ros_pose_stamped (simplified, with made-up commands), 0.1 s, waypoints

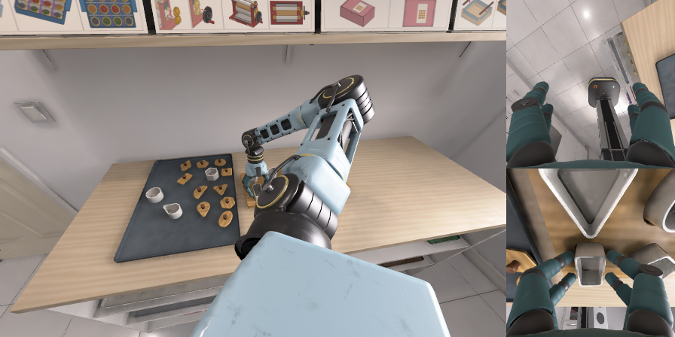R 218 -518 43, -16 23 -96, -84 -54 1, 44, tips 18 -30 131, 19 30 131, -19 30 131, -19 -30 131. L 545 190 312, 0 0 -100, 0 -100 0, 112, tips 19 66 131, 19 -66 131, -19 -66 131, -19 66 131. Base. Head -70 42. Camera 81 -81 578, 25 -70 -67, -94 -34 0
right_pose: {position: {x: 0.2176, y: -0.5177, z: 0.0432}, orientation: {x: -0.868, y: 0.477, z: 0.125, w: 0.061}}
right_gripper: {position: 0.0442}
right_thumb: {thumb_x: 0.0181, thumb_y: -0.0304, thumb_z: 0.1308}
right_index: {index_x: 0.0186, index_y: 0.0300, index_z: 0.1308}
right_middle: {middle_x: -0.0186, middle_y: 0.0299, middle_z: 0.1308}
right_ring: {ring_x: -0.0186, ring_y: -0.0303, ring_z: 0.1309}
left_pose: {position: {x: 0.5449, y: 0.1896, z: 0.3116}, orientation: {x: -1.000, y: 0.000, z: 0.001, w: 0.001}}
left_gripper: {position: 0.1117}
left_thumb: {thumb_x: 0.0186, thumb_y: 0.0661, thumb_z: 0.1310}
left_index: {index_x: 0.0186, index_y: -0.0661, index_z: 0.1310}
left_middle: {middle_x: -0.0186, middle_y: -0.0661, middle_z: 0.1310}
left_ring: {ring_x: -0.0186, ring_y: 0.0661, ring_z: 0.1310}
base: {forward: 0.0000, left: 0.0000, turn_left: 0.000}
head: {pan: -1.226, tilt: 0.733}

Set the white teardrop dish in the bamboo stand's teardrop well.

right_pose: {position: {x: 0.2179, y: -0.5170, z: 0.0440}, orientation: {x: -0.868, y: 0.477, z: 0.125, w: 0.061}}
right_gripper: {position: 0.0477}
right_thumb: {thumb_x: 0.0181, thumb_y: -0.0321, thumb_z: 0.1308}
right_index: {index_x: 0.0186, index_y: 0.0322, index_z: 0.1308}
right_middle: {middle_x: -0.0186, middle_y: 0.0322, middle_z: 0.1308}
right_ring: {ring_x: -0.0186, ring_y: -0.0327, ring_z: 0.1310}
left_pose: {position: {x: 0.5451, y: 0.1898, z: 0.3115}, orientation: {x: -1.000, y: 0.000, z: 0.001, w: 0.000}}
base: {forward: 0.0001, left: 0.0001, turn_left: 0.000}
head: {pan: -1.211, tilt: 0.734}
